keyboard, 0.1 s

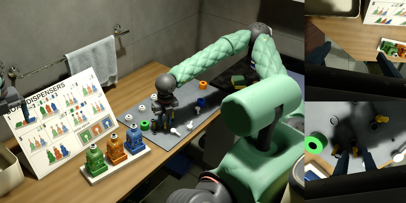R 51 911 1078, 0 100 0, 93 0 36, 32. L -456 639 741, 0 100 0, 80 0 61, 110. Camera 1776, 0 59 81, 100 1 0

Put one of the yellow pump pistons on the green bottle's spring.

R> x7
